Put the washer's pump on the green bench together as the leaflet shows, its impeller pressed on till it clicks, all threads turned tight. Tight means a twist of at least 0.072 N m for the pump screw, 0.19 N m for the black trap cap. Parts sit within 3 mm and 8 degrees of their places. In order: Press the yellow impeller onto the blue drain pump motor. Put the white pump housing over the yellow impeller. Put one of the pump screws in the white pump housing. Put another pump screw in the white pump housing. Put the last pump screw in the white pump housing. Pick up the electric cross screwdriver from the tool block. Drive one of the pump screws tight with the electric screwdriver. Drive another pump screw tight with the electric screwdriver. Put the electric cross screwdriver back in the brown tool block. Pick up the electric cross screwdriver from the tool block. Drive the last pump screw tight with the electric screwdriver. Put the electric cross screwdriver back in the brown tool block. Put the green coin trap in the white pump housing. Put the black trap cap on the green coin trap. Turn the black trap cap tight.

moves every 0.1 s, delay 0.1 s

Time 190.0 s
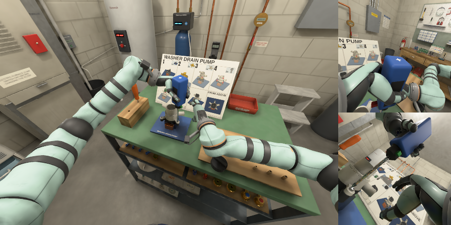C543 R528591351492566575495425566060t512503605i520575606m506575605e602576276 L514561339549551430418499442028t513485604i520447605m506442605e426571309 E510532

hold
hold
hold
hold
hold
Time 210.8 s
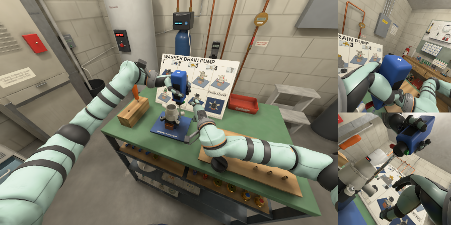C543 R528591351492566575495425566060t512503605i520575606m506575605e602576275 L515556337563535431426500433017t511478602i520447604m505450603e423575306 E510532

L475494493500496501500t504483495i498514495m500504499
L461494497500494501500
R498497497 L451496503500493501500
R491491493499499498500 L448498510501492501500
R483485487498498496500 L450499515501492501500t503484496i498515496
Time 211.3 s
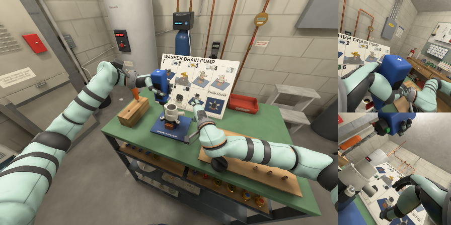C543 R526589350492567574494426566060t512503605i520575606m506575605e602576276 L494554339571536439435499424016t513477602i520448604m505450603e406575298 E510532

R475480482496497494500e486490513 L451499519500492501500
R467477480495496493500e478487518 L452499522500491501500
R460483484495495492500e469491520 L454501525500491501500i497514495
R455491490495495492500e462493520 L455502527500492501500
R455500500495495493500e460492518 L457502528500492501500
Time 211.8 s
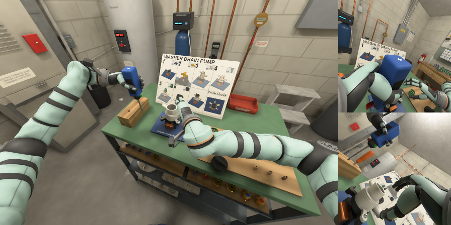C543 R507581342497574567479434572060t512503605i520575606m506575605e588571285 L468556353579536451448498414016t513478602i520448604m505450603e396572292 E510532

R459506509495495493500e462491514 L461504528501492501500
R469508511496496494500e470492510 L471507522501493501500
R480507510498497496500e480494506 L482508513
R491503505e490497503 L492504505500498501500
L499499500
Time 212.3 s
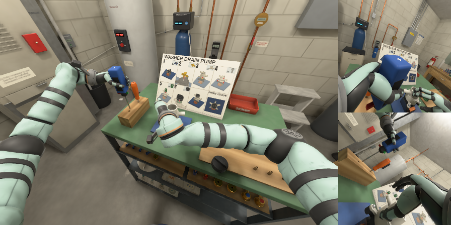C543 R492586347500578563468441574060t512503605i520575606m506575605e574568290 L454560363584537459457498410016t513478602i519448604m505450603e397571292 E510532

hold
hold
R501499499
hold
L500500499501500502500
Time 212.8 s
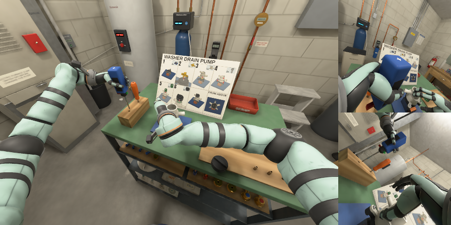C543 R492586347500578563468440574060t512503605i520575606m506575605e574568290 L454560364584537460457498410016t513478602i519448604m505450603e396571292 E510532

L500503499501500503500
L500504498500500503500
L500505498500500502500
L500504498
L501503498
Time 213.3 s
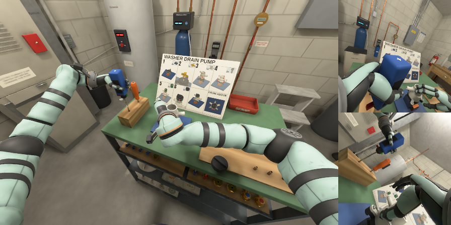C543 R492586347500578563468440574060t512503605i520575606m506575605e574568290 L454564364582540460457497410016t513478602i519448604m505450603e396572292 E510532

L501501498
hold
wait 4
L502497498
hold
hold
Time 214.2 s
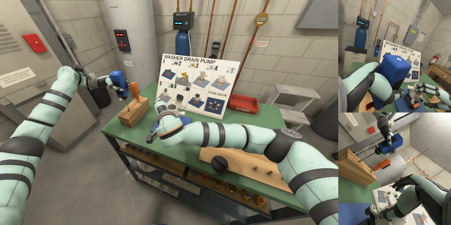C543 R492586347500578563468440574060t512503605i520575606m506575605e574568290 L454565364582540460457497410016t513478602i519448604m505450603e396572292 E510532

hold
L500508498
L500520498
L501525498
L501525499
L501518499
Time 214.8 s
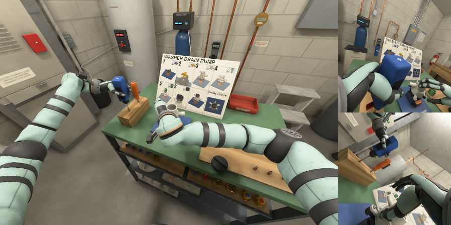C543 R492586347500578563468440574060t512503605i520575606m506575605e574568290 L454574363582540460457497410016t513478602i519448604m505450603e397578290 E510532

L501510498t502488497i499511497m500502499
L501503498t501496499i500504499m500501500
L501499498t500501500i500499500m500499500
Lt500501500m500499500
Lt500501500i499499500m500498500
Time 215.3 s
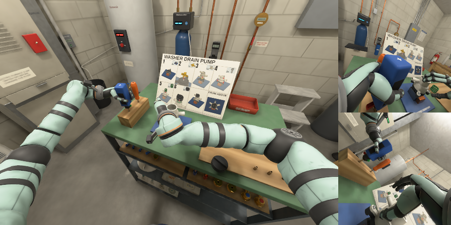C543 R492586347500578563468440574060t512503605i520575606m506575605e574568290 L454579364582540460457497410020t513479602i520445604m505448604e397580289 E510532

Lt500502500i500499500m500498500
Lt500505501i500494500m500492500
Lt500513502i500486501m500484501
Lt500521501i500478500m500480501
Lt500523500i500478500m500479501
